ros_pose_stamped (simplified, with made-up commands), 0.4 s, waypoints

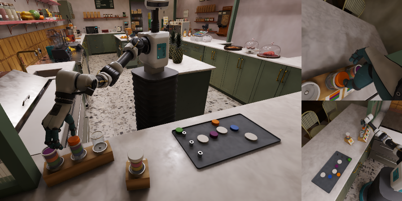R 446 -754 186, 0 0 -100, 62 -79 0, 55, tips 15 12 124, 24 82 125, 6 82 125, -10 40 66, -22 39 59. Base. Camera 984 -727 580, -73 49 -48, 57 82 -2
pose: {position: {x: 0.4465, y: -0.7545, z: 0.1856}, orientation: {x: -0.945, y: -0.327, z: 0.000, w: 0.000}}
gripper: {position: 0.0547}
thumb: {thumb_x: 0.0148, thumb_y: 0.0119, thumb_z: 0.1243}
index: {index_x: 0.0236, index_y: 0.0815, index_z: 0.1255}
middle: {middle_x: 0.0061, middle_y: 0.0818, middle_z: 0.1249}
ring: {ring_x: -0.0097, ring_y: 0.0403, ring_z: 0.0660}
little: {little_x: -0.0216, little_y: 0.0393, little_z: 0.0588}
base: {forward: 0.0000, left: 0.0000, turn_left: 0.000}

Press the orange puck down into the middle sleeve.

pose: {position: {x: 0.4512, y: -0.7592, z: 0.1647}, orientation: {x: -0.945, y: -0.326, z: 0.001, w: -0.002}}
gripper: {position: 0.0545}
thumb: {thumb_x: 0.0148, thumb_y: 0.0118, thumb_z: 0.1243}
index: {index_x: 0.0236, index_y: 0.0819, index_z: 0.1255}
middle: {middle_x: 0.0062, middle_y: 0.0823, middle_z: 0.1250}
ring: {ring_x: -0.0098, ring_y: 0.0403, ring_z: 0.0662}
little: {little_x: -0.0207, little_y: 0.0395, little_z: 0.0594}
base: {forward: 0.0001, left: -0.0001, turn_left: 0.000}
